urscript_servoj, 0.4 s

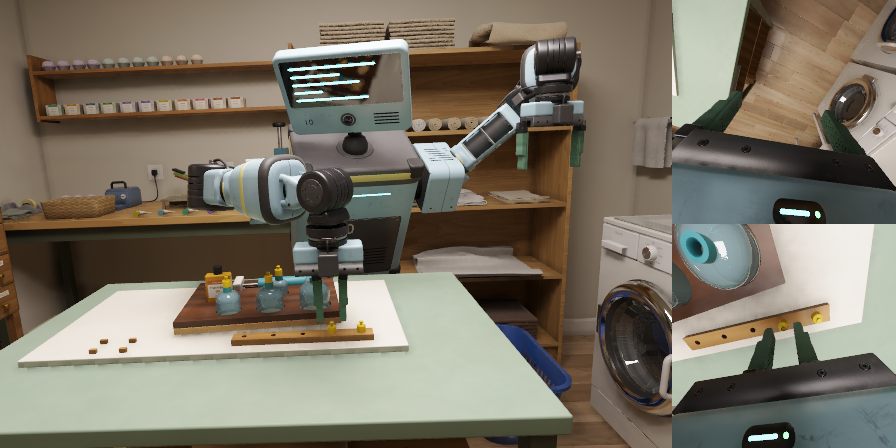R joints 132 24 -97 70 -81 90 -124, 626 -158 59, 0 1 -100, 17 98 1, 27. L joints 3 137 48 87 129 -98 30, 493 332 281, 0 0 -100, 0 100 0, 110. Torso joints 329. Base. Camera 1310 -259 344, -97 16 -19, 17 98 -4
servoj([2.2998, 0.4142, -1.6849, 1.2221, -1.4120, 1.5720, -2.1660]) # right
rq_move(192) # right
servoj([0.0531, 2.3876, 0.8305, 1.5160, 2.2591, -1.7164, 0.5306]) # left
rq_move(0) # left
set_torso([0.329])
set_base([0.000, 0.000, 0.0000])

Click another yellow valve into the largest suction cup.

servoj([2.2703, 0.4214, -1.6934, 1.2371, -1.4312, 1.5422, -2.1593]) # right
set_base([0.000, 0.000, -0.0002])
